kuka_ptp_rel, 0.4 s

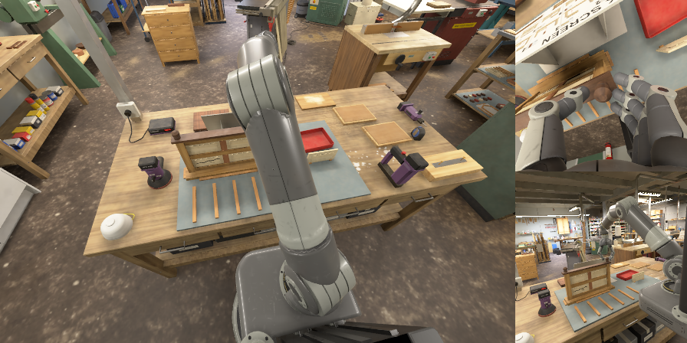R joints -23 38 -37 76 -3 88 78, 689 -6 303, 0 0 -100, -48 -88 0, 39, tips 0 -32 176, 30 29 178, 0 30 178, -30 30 178. Torso joints 865. Base. Head -11 53. Camera 12 142 846, 59 -11 -80, -19 -98 0

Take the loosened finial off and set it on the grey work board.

PTP_REL {A1 -6.00, A2 4.04, A3 -11.75, A4 -0.23, A5 7.04, A6 3.32, A7 41.24}
GRIP(39.5)
